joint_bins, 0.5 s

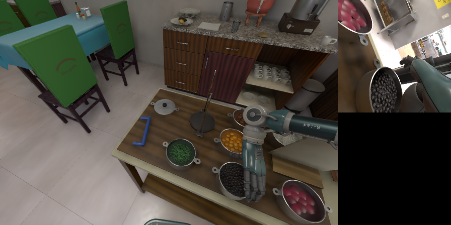R joints 98 59 -124 108 -56 93 22, 319 -226 75, -19 30 -93, -97 -23 12, 96, tips 15 -32 110, 21 126 110, 4 126 112, -13 127 108, -30 122 87. Torso joints 661. Base. Head 7 49. Camera 131 5 600, 65 8 -75, 12 -99 0

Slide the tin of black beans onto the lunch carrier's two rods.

120 123 127 128 124 120 128 255 128 128 128 128 128 128 128 128 128 128 128 128 128 128 128 128 128 128 128 128 128
